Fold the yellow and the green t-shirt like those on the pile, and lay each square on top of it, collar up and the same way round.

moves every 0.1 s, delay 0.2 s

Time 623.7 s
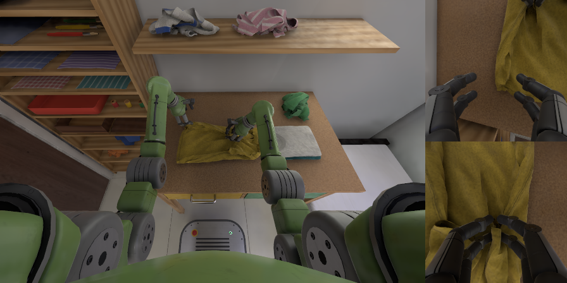C557 R522673373456589515499483599007t518487646i518511646m482511646r482488646e549616286 L467653390529591529501530405069t519543646i518458646m482457646r482542646e449616297 E500557

Rt500502501i500500502m500503501r500498501
Rt500504500i500497500
Rt500505500i500495500r500498500
Rt500505500i500495500
Rt500505500i500494500
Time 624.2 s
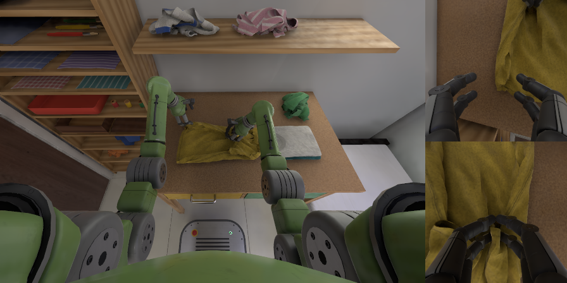C557 R522673373456589515499483599000t518493647i518507647m482511646r482488647e549616286 L467653390529591529501530405069t519543646i518458646m482457646r482542646e449616297 E500557

Rt500503498i500495498m500498499r500503499
Rt500512494i500483491m500485494r500515494
Rt500521488i500470482m500473486r500527486
Rt500527483i500463473m500467479r500534478
hold
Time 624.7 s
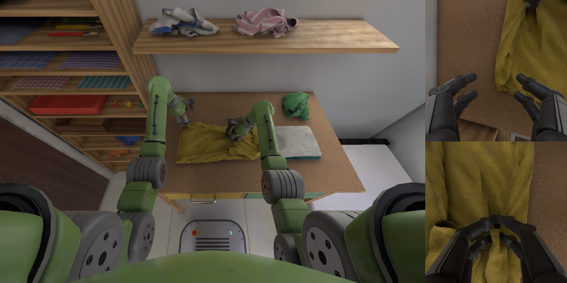C557 R522674373456589515499483599000t518495647i518506647m482508645r482491645e549616286 L467653390529591529501530405069t519543646i518458646m482457646r482542646e449616297 E500557

Ri500463474r500533479
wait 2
R502491499501500500500
R503482499503500500500
R504478500504500500500
R505480500504500500500
R505480501504499500500
